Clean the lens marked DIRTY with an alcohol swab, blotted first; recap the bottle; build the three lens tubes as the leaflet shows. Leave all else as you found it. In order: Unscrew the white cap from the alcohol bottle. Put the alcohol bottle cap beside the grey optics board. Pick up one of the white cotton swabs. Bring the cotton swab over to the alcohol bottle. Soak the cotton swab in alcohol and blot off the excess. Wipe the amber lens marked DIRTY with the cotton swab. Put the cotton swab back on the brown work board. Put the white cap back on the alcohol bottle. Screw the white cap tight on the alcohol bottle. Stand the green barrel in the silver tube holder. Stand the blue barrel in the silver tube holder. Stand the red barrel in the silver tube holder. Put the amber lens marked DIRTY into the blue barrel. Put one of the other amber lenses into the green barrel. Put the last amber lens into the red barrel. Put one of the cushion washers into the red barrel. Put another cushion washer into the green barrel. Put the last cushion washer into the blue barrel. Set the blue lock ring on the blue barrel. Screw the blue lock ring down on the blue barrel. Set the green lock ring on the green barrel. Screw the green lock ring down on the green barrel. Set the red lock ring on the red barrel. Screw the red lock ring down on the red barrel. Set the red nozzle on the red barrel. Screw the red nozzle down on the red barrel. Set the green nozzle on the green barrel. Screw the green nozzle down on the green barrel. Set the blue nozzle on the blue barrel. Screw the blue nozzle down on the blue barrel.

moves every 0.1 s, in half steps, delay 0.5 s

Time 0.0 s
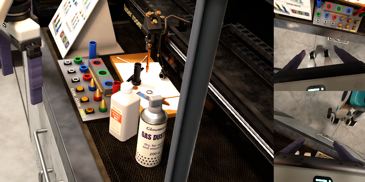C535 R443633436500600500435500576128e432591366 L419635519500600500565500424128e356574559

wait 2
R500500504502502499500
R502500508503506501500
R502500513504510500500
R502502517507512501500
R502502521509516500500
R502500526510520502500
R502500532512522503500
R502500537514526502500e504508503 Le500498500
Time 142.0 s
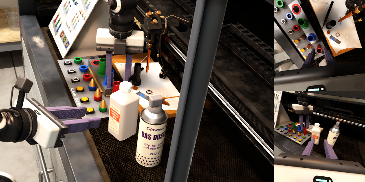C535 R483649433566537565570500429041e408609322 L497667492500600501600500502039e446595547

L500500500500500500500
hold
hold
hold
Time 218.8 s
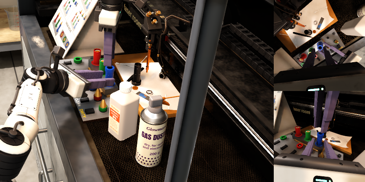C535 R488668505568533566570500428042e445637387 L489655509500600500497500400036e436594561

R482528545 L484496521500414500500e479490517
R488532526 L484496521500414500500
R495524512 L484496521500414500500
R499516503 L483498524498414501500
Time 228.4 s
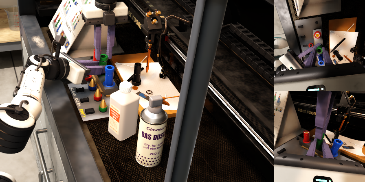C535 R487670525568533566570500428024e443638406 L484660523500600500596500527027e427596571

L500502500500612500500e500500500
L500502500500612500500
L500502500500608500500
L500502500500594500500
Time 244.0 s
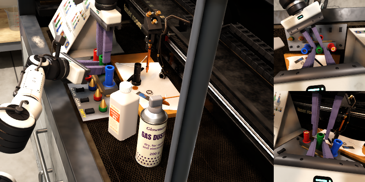C535 R487670525568533566570500428024e443638406 L484661523500600500444500583036e426594571

L500500500
hold
hold
hold
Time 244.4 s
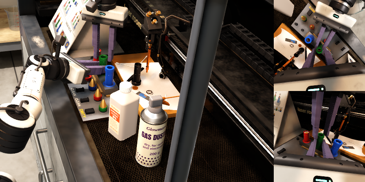C535 R487670525568533566570500428024e443638406 L484661523500600500402500520036e426593571

hold
hold
L500500500500532500500e501492497
L500500500500566500500
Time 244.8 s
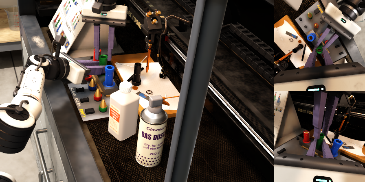C535 R487670525568533566570500428024e443638406 L484661523500600500400500507028e426593571

L500500500500590500500
L500500500500606500500
L500500500500614500500
L500500500500616500500
L500500500502616499500e500500500
L500500500502616499500
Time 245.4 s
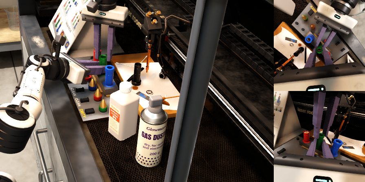C535 R487670525568533566569500428024e443638406 L484661523500600500405500531027e426593571

L500500500500616500500
L499500503500614500500
L499500503500614500500e500500500
L501500502502616499500
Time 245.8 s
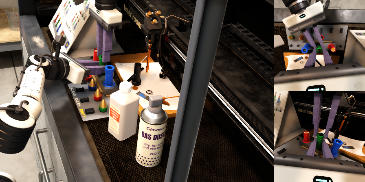C535 R487670525568532566569500428024e443638406 L484661523500600500459500591027e426595571

L501500502502616499500
L501502502502616499500
L500500500502614499500
L500500500502614499500e500498500
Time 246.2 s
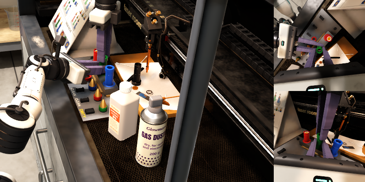C535 R487670525568532566570500428024e443638406 L484661523500600499544501590027e426596571

L500500500500616500500
L501500502500616500500
L501500502500616500500
L501500502500616500500
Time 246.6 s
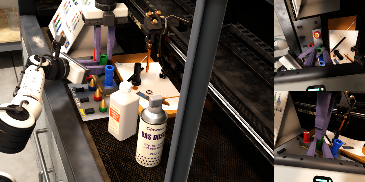C535 R487670525568532566570500428024e443638406 L484661523500600500597500524027e427596571

L498500501500616500500e498498501
L500500500500614500500
L498500501502600499500
L498502501502580499500
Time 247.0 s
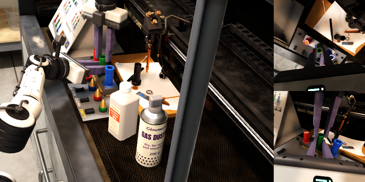C535 R487670525568533565569500428024e443638406 L484661523500600500581500441028e427597571

L499502503500546500500
L501500502500516500500
hold
hold
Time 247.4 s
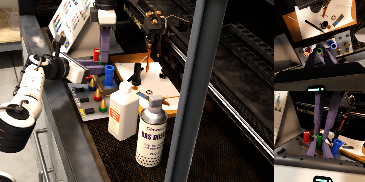C535 R487671525569533565569499428024e443638406 L484661523500600500508500400027e427598571

L501500502500502500510
L501500502500502500508
hold
hold
